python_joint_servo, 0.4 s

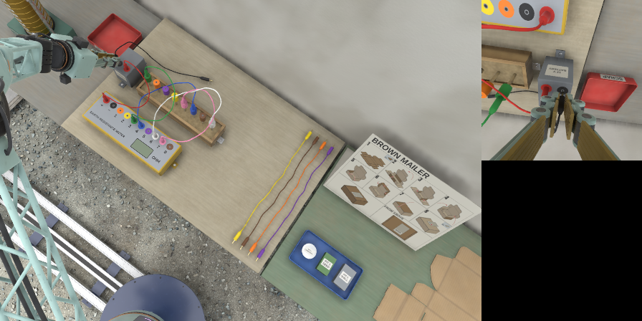R joints -52 53 90 -66 30 109, 754 679 147, 58 0 -82, 0 100 -1, 11. Torso joints 155. Camera 419 0 1282, 26 8 -96, 58 -81 9
arm.servo_j([-0.909, 0.929, 1.579, -1.155, 0.523, 1.906])
arm.gripper.move(0.011)
torso.move(0.155)

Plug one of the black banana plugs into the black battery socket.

arm.servo_j([-0.908, 0.952, 1.583, -1.209, 0.508, 1.971])
arm.gripper.move(0.000)
